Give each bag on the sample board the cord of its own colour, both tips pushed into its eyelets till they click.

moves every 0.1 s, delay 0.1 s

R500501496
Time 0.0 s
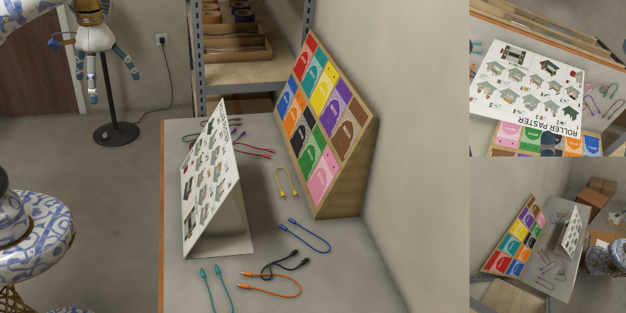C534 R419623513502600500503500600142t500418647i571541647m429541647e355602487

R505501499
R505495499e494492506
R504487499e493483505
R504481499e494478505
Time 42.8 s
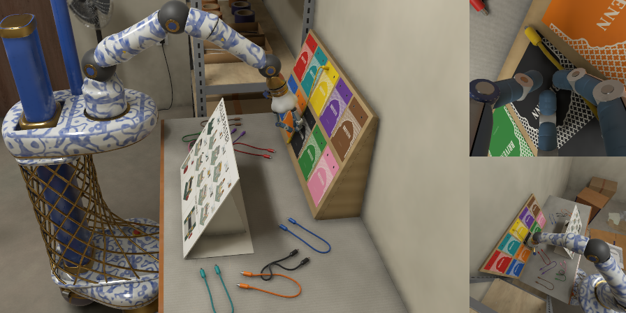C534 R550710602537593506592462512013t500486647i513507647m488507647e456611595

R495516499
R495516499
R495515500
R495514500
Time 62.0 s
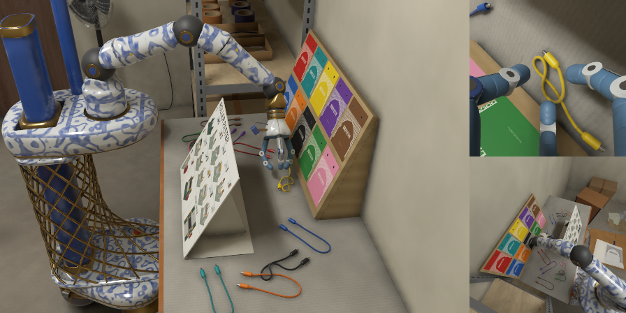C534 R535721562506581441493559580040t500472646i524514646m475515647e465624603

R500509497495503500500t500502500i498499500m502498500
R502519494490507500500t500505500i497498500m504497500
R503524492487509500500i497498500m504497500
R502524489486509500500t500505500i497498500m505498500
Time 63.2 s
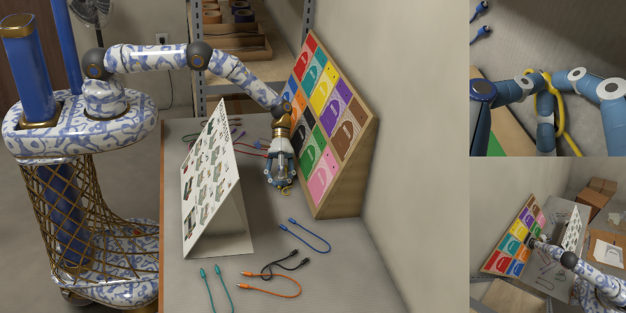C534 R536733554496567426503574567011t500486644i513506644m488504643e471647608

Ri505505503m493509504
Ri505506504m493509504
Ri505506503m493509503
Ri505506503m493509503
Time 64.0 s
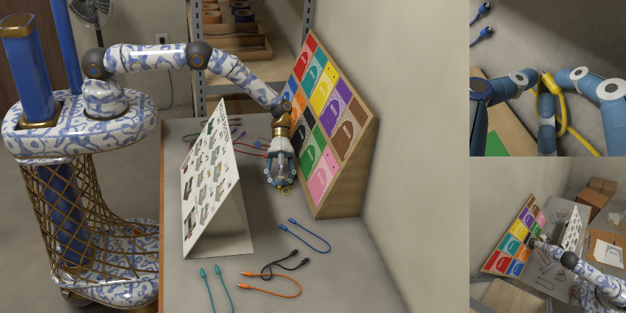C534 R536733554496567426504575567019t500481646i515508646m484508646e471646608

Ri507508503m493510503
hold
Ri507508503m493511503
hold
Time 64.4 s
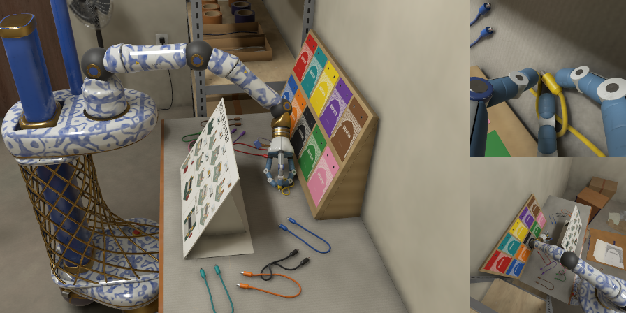C534 R536733554496567426504575567020t500481646i515508646m484508646e471646608

hold
Ri507508502
Rm493511503
R499505500i507509502
R499507501501502500500i507508503
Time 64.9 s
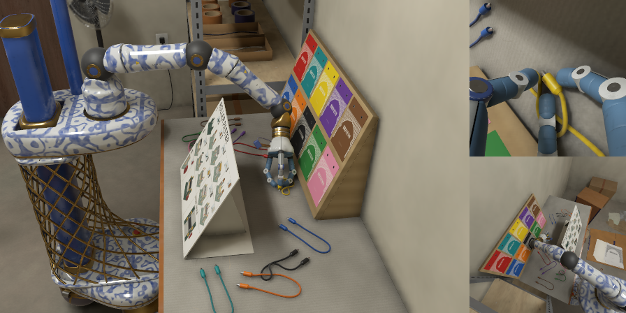C534 R536732554496567425504575566022t500481646i517509646m484509646e471646608

hold
R499507500i506509503
Rm493512503
Ri505510504m493513504
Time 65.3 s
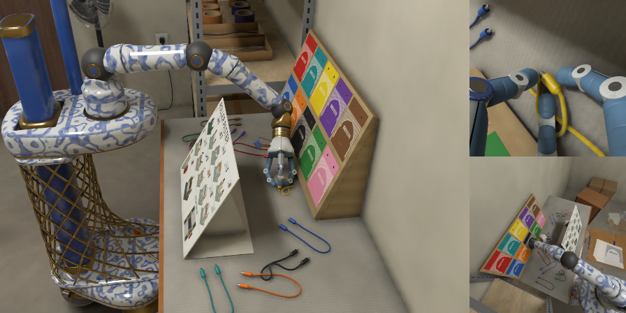C534 R536733554495567426505574567022t500481646i517508646m484508646e471647607

hold
Ri505511504
hold
hold
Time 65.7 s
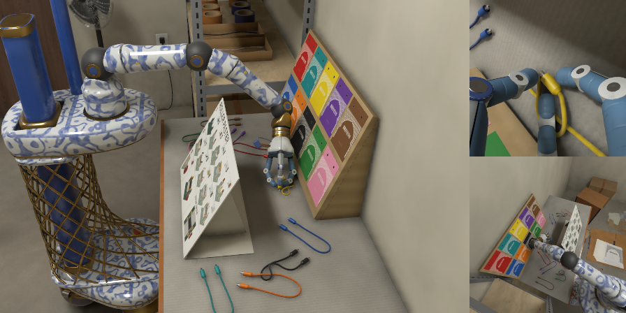C534 R536733554495567426505574567022t500481646i517508647m483508647e471647607

Rm494514503
Ri505512503
hold
hold
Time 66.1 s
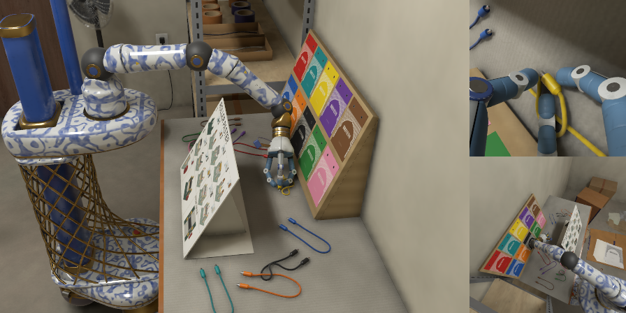C534 R536732554495567426505574567022t500481646i517508647m483509647e471647607

hold
Ri505512503
Ri505513503m494514503
hold
Rm494515503
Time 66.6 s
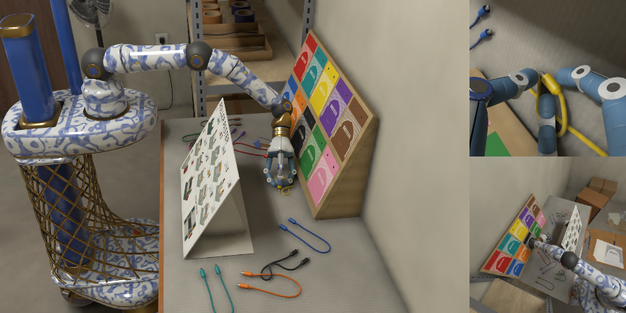C534 R536732554495567426505574567022t500481646i517509647m483509647e471647607

Rm495515503
hold
R500506500
R500502499
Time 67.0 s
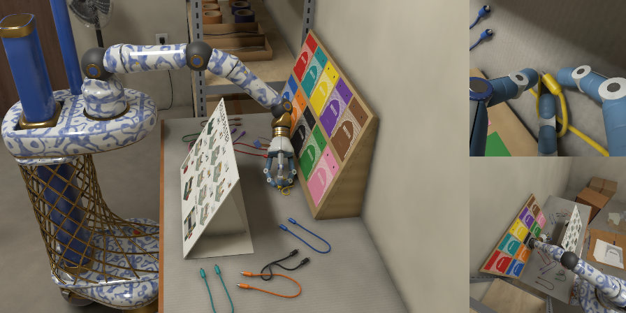C534 R536732554495567426505574567022t500481646i517509647m483509647e471647607

R500501499i505513502
R501505500
R501508500i504509502m494510503
Ri504508502m494509503
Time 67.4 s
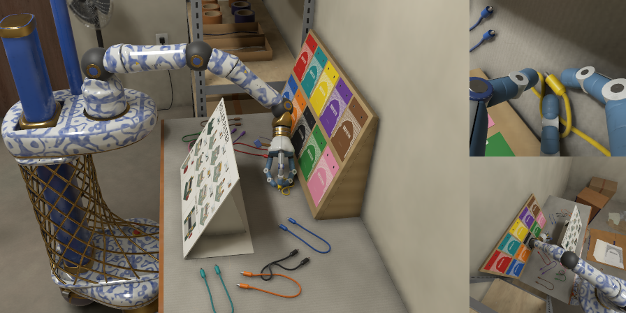C534 R536732554495567426505575566025t500481646i518512647m484513647e471646607

R500508500i503508502
Rm493509503
Ri502508502
hold
Ri502508502m493509503
Ri501508502
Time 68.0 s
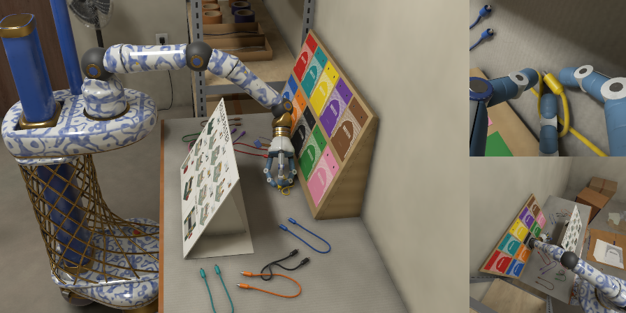C534 R536732554495567426505574567023t500481646i518510647m484511647e471647607

Rm492509503
hold
Ri501508502
hold
Ri501508502
Ri500508502m492509503
hold
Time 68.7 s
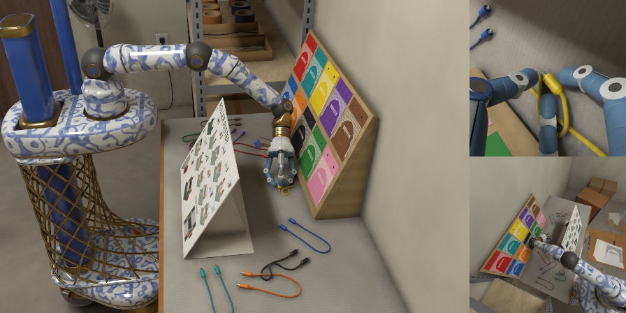C534 R536732554495567426505574567023t500481646i517510647m484510647e471647607

hold
hold
Ri500508502m493509503
hold
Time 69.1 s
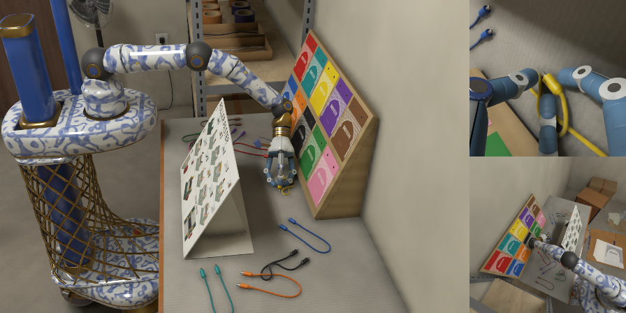C534 R536732554495567426505574567023t500481646i517510647m483510647e471647607

Rm493508503
R501505498
R501504498
R501504498500499500500i500507501
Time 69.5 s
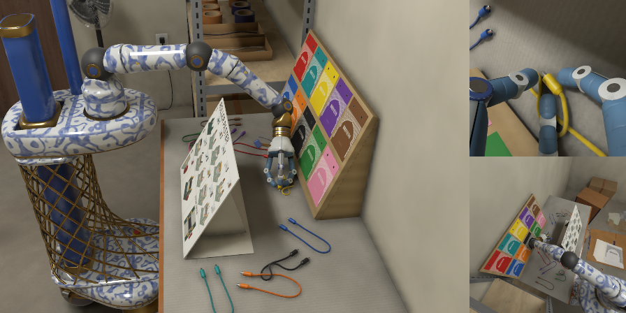C534 R536732554495567426505574567023t500481646i517510647m483510647e471647607

R501504498i500507501
hold
Rm493507503
hold
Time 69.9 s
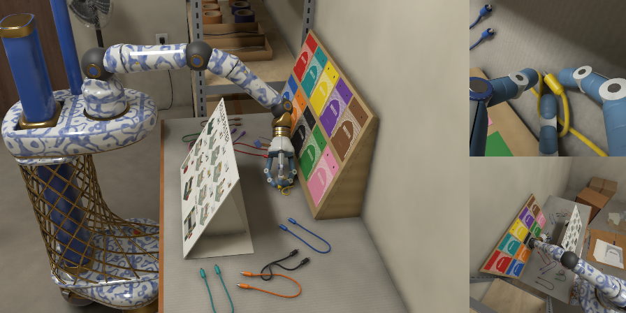C534 R536732554495567426504574567023t500481646i517511647m483511647e471646607

Rt500505500i490493499m510493499
Ri486491495m514491495
Rm513492495
Rt500502500i490495495m509497496
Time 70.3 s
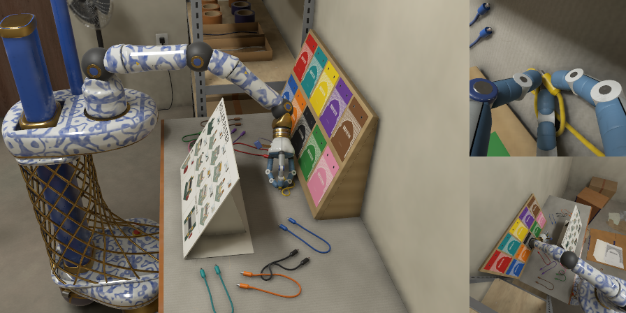C534 R537733554495567426504574567010t500485646i511505647m488504646e471647607

Ri490497496m507501498
Ri489497496
hold
Ri490498496
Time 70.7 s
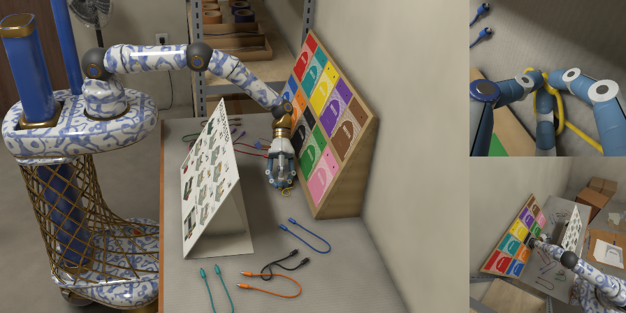C534 R536733553495567426504574567009t500486646i510503647m488503646e471647607

Ri491498496
hold
hold
R500496500
R500493500
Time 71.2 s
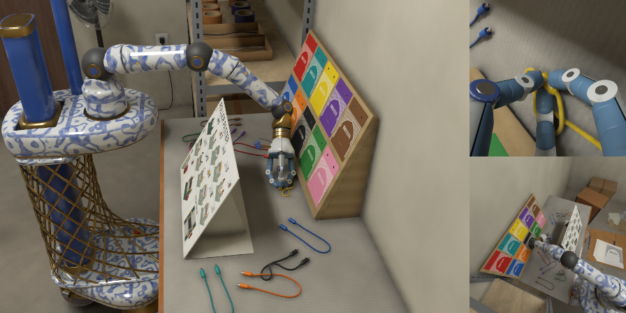C534 R536733554495567426504574567009t500486646i510503647m488503647e471647607

R500490500
R500488500
R500486500
R500486500
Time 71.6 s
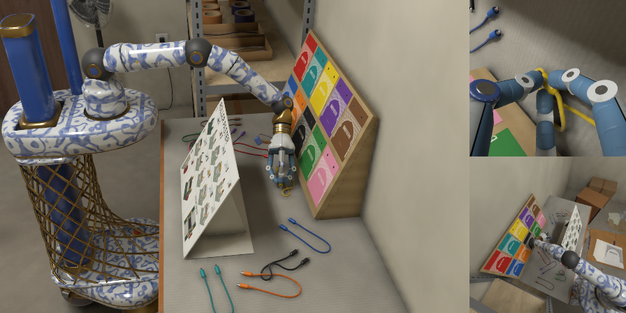C534 R537728554495567426504574567009t500486646i510503647m488503647e471643607

R500492500
R500497500
hold
hold
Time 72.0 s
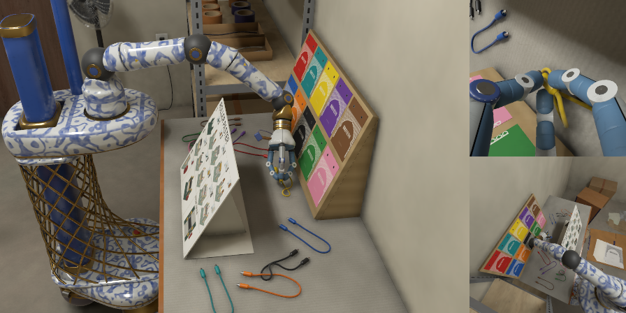C534 R536725554495567426504574567009t500486646i510503647m488503647e470640607

hold
hold
hold
hold
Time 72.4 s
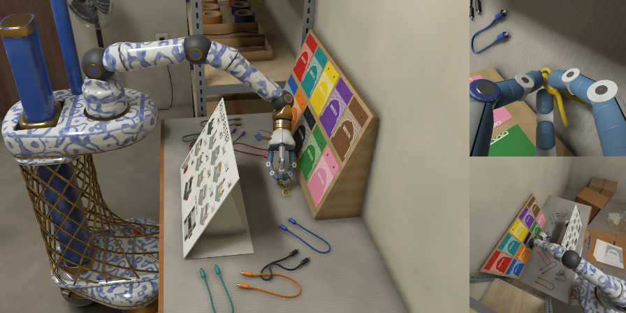C534 R536725554495567426504574567009t500486646i510503647m488503647e470641607

R500498500500501499500
R499489501500505493500
R498479502500510485500e495476499
R497470504501515478500
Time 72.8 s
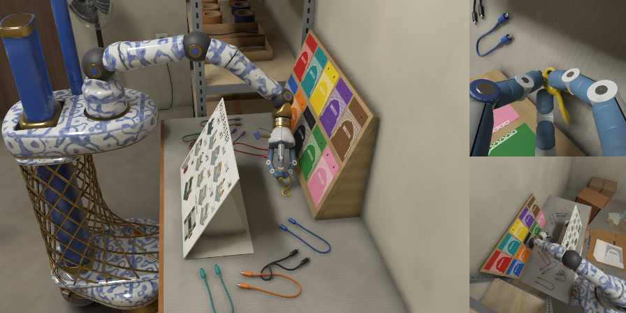C534 R536722554497567426514574566009t500486646i510503647m488503647e470638608

R497465504502518474500
R497463505502519473500
R497463505503520474500
R498463505504520474500
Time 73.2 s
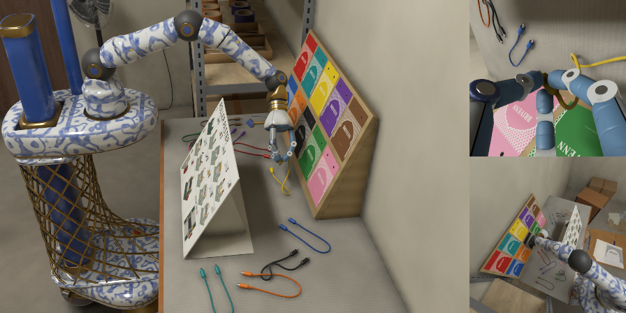C534 R535707556504569428558557558009t500486646i510503647m488503647e465622609

R497463504504520474500
R497462504504520474500
R497463505505520474500
R497463504506520475500
